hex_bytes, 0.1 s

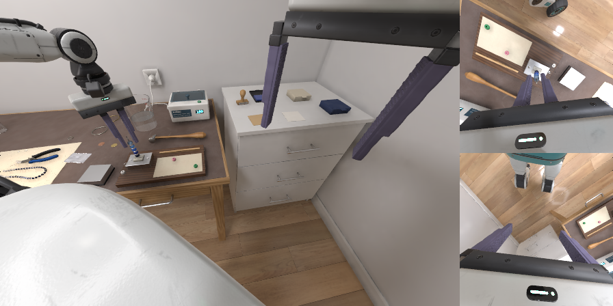R 123 142 195, 0 100 0, -83 0 55, 128. L -332 321 392, 0 100 0, -72 0 -70, 24. Camera 451, 0 69 72, 100 0 0

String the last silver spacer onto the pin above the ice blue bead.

800800800800800800000800800800800800800C62
